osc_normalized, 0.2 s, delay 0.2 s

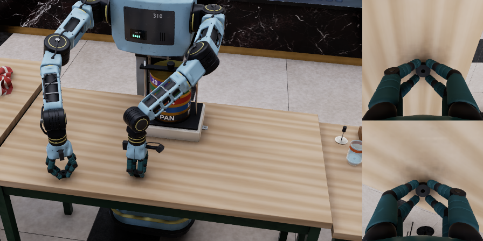R 614 -194 22, 0 0 -100, -51 86 0, 15, tips 18 -15 131, 19 16 130, -19 13 131, -19 -14 131. L 556 57 21, -1 0 -100, 100 1 -1, 8, tips 19 13 131, 19 -11 132, -19 -14 131, -19 13 131. Base. Camera 1776 395 1145, -80 -13 -58, -17 98 3

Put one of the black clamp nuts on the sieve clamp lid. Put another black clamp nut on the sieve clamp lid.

[0.000, 0.000, 0.000, 0.000, 0.000, 0.000, 0.92, 0.000, 0.014, 0.000, 0.000, -0.010, 0.006, 0.000, -0.016, 0.001, 0.000, 0.014, 0.000, 0.000, 0.000, 0.000, 0.000, 0.000, 0.000, 1.00, 0.000, 0.000, -0.008, 0.000, 0.023, -0.014, 0.000, 0.005, -0.011, 0.000, -0.016, -0.011, 0.000, 0.000, 0.000]
